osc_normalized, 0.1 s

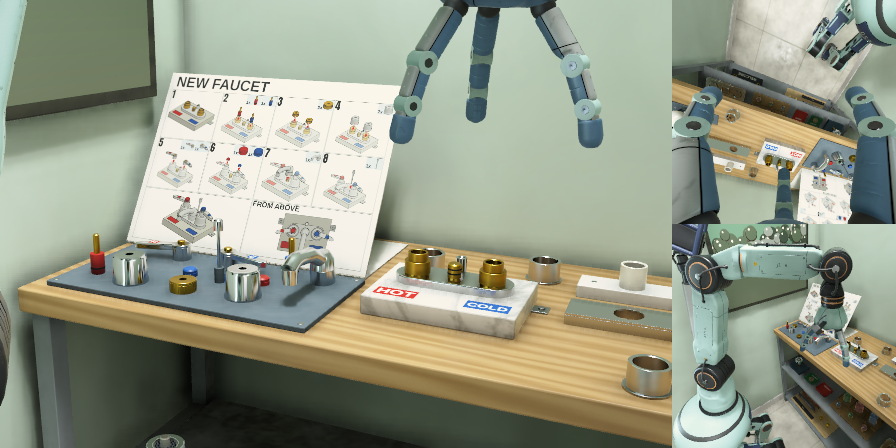R 331 -229 292, 0 0 -100, 0 100 0, 142, tips 0 -82 147, 71 41 147, -71 41 147. Base. Camera -301 -481 387, 82 51 -26, 53 -85 1

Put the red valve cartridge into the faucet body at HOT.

[0.000, 0.000, 0.000, 0.000, 0.000, 0.000, -1.00, 0.000, 0.000, 0.000, 0.000, 0.000, 0.000, 0.000, 0.000, 0.000, 0.146, -0.005, 0.000]
